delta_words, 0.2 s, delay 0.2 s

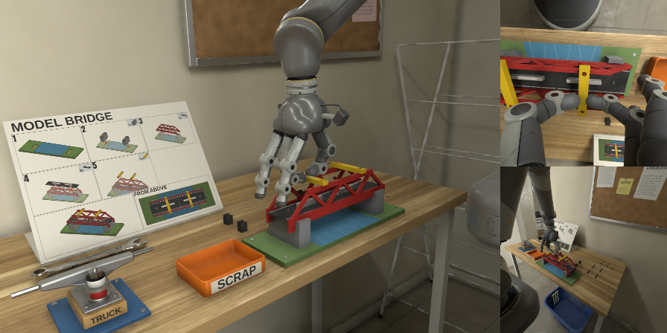R 103 247 778, 4 100 4, -79 5 -61, 7, tips 0 -17 157, 30 95 176, 0 13 159, -30 96 176. Camera 370, -1 27 96, 100 4 0

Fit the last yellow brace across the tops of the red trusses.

R down 1 tipaway 0 open 5t500496500i500499500m500502500r500500500
